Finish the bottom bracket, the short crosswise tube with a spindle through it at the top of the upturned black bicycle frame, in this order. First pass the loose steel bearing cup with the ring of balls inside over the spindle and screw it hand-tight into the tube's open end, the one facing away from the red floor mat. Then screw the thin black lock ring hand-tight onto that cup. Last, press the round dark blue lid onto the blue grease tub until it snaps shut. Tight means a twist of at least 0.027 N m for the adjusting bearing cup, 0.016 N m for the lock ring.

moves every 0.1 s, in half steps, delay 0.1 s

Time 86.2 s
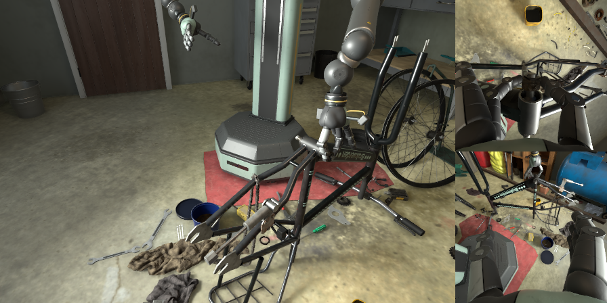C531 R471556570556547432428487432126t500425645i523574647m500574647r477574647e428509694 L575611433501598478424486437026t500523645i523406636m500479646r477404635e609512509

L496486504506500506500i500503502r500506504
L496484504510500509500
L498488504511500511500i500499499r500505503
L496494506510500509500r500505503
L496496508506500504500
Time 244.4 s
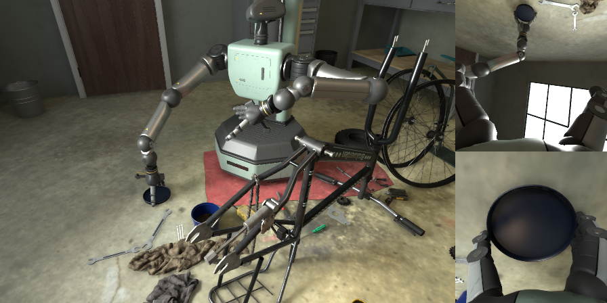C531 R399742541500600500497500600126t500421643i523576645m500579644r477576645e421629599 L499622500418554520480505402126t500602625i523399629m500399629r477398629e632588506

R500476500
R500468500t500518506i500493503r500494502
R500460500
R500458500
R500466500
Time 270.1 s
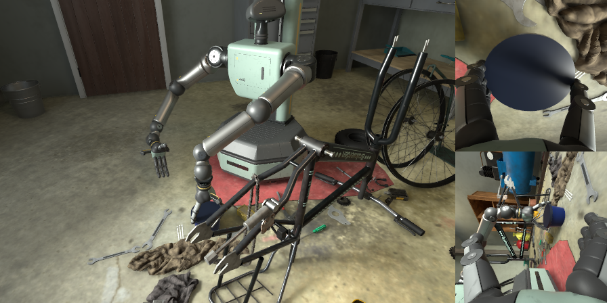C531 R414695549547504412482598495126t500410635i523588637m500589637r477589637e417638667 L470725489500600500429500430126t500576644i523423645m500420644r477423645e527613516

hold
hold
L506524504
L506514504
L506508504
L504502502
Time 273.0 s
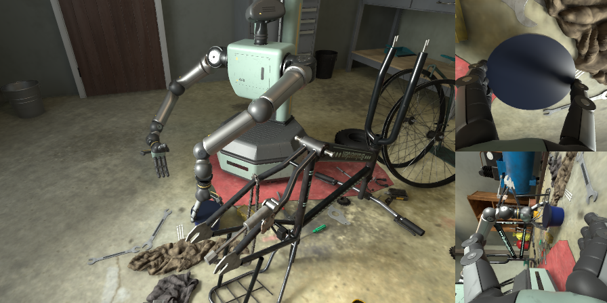C531 R414695549547504412482598495126t500410635i523588637m500589637r477589637e417638667 L471723490500600500429500430126t500578644i523425646m500422644r477425646e529610513

hold
hold
hold
L500494500
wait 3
L502500500
L502504500
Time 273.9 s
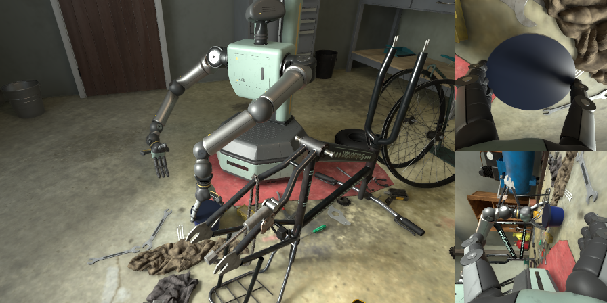C531 R414695549547504412482598495126t500410635i523588637m500589637r477589637e417638667 L470723490500600500429500430126t500578644i523425646m500422644r477425646e529610513

L500506500
L500504500
hold
hold
hold
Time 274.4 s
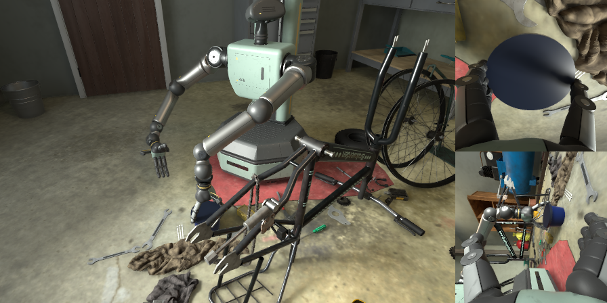C531 R414695549547504412482598495126t500410635i523588637m500589637r477589637e417638667 L471724489500600500429500430126t500578643i523424646m500421644r477424646e529611514

Lt500482506i500508503m500510504r500508503
Lt500501500i500500501m500500501r500500501
Li500499500m500499500r500499500
hold
Lt500499500i500500499m500500499r500500499
Lt500500499i500499499m500499499r500499499
Lt500504497i500495496m500495496r500495496
Lt500509494i500490493m500492494r500491494
Lt500511493i500489493m500490493r500489493
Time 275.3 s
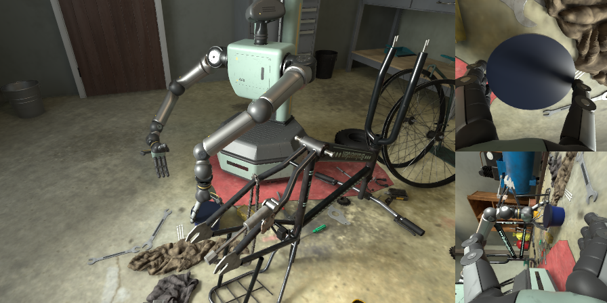C531 R414695549547504412482598495126t500410635i523588637m500589637r477589637e417638667 L471724489500600500429500430126t500582641i523420643m500418642r477421643e529611514

Lt500511492i500488492m500489492r500489492
Lt500507495i500493495m500493495r500493495
Lm500497498
Li500500499m500501500
Lm500502501
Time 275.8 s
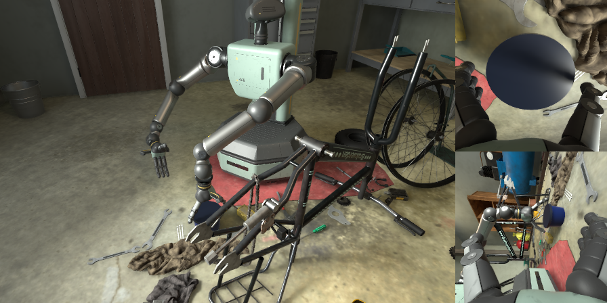C531 R414695549547504412482598495126t500410635i523588637m500589637r477589637e417638667 L471724489500600500429500430126t500593633i523408635m500408635r477409635e529611514

hold
hold
Li500499500
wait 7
L502500502
hold
hold
hold
L500490500
L500480500
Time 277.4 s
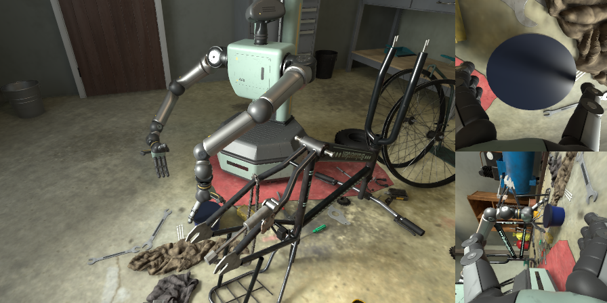C531 R414695549547504412482598495126t500410635i523588637m500589637r477589637e417638667 L471724490500600500429500430126t500593633i523408635m500408635r477409635e529611514

L500476500
L500476500
L502476500
L506474502498500502500
L512460509496500506500
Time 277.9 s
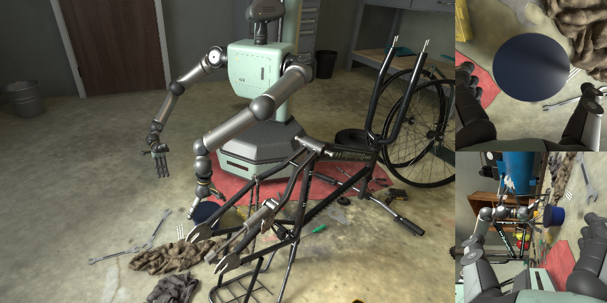C531 R414695549547504412482598495126t500410635i523588637m500589637r477589637e417638667 L471717490500600499429499430126t500593633i523408635m500408635r477409635e532606510

L519444513493500510500
L527424520489500513500
L533410524487500517500
L534402528487500519500
L536404528487500519500
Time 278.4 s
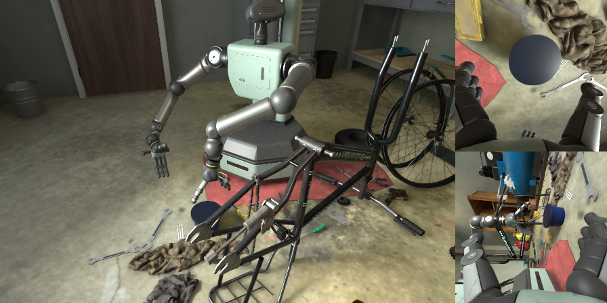C531 R414695549547504412482598495126t500410635i523588637m500589637r477589637e417638667 L478696495486598488430482431126t500593633i523408635m500408635r477409635e554591496

L532412528487500515500
L531418526489500513500
L523436519491502512500
L517456513496502508500
L510480507498500504500
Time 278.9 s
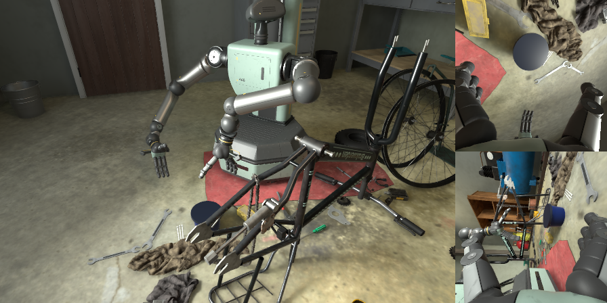C531 R414695549547504412482598495126t500410635i523588637m500589637r477589637e417638667 L485677500474594479433466434126t500593633i523408635m500408635r477409635e568581493

L504494502
hold
hold
hold
hold
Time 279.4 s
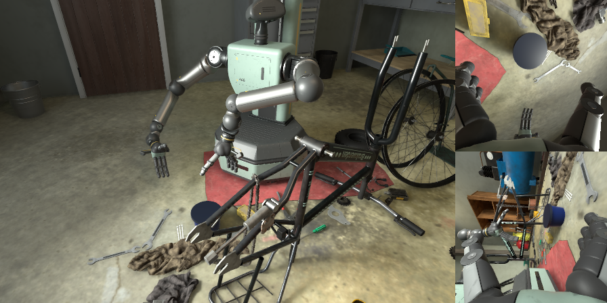C531 R414695549547504412482598495126t500410635i523588637m500589637r477589637e417638667 L485676500473594479433466434126t500593633i523408635m500408635r477409635e569580493

hold
hold
hold
hold
hold
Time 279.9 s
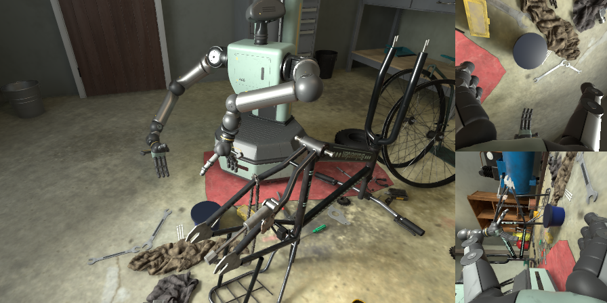C531 R414695549547504412482598495126t500410635i523588637m500589637r477589637e417638667 L485676500473594479433466434126t500593633i523408635m500408635r477409635e569580493

done
